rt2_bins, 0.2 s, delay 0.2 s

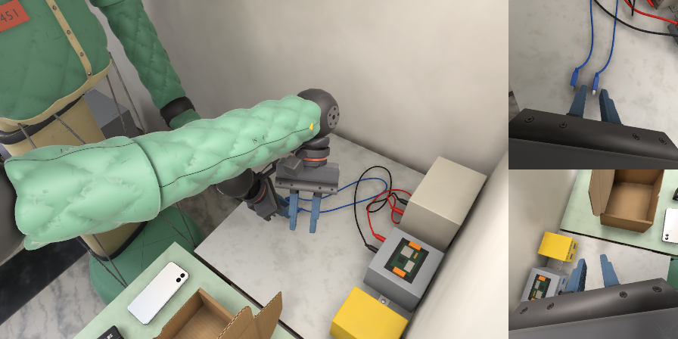R 794 -25 223, 18 -53 -83, -95 -32 0, 26. L 680 112 25, 40 41 -82, 71 -70 0, 24. Base. Camera 953 -365 810, -40 53 -75, 85 52 -9

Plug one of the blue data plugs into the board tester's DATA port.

0 128 128 128 128 128 128 194 128 128 128 128 127 128 199 128 128 128
